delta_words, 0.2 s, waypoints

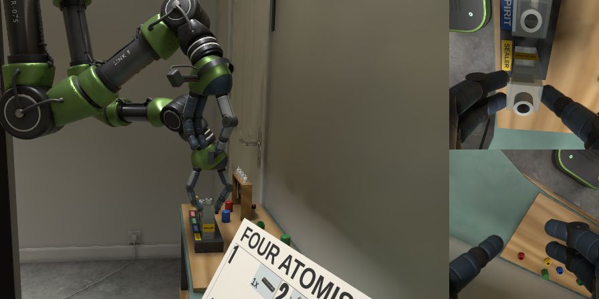R -26 113 752, 0 100 0, -69 0 72, 38, tips 0 -28 145, 12 27 147, -12 27 147. L -31 304 997, 1 99 -14, 99 1 13, 27, tips 0 22 145, 12 -22 146, -12 -22 146. Base. Camera 1251, 0 16 99, 100 -3 0

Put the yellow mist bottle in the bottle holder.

R right 0 tipaway 0 close 1t500500500i500500500m500500500 L down 17 close 16t500496499i500504499m500505499 B500500500
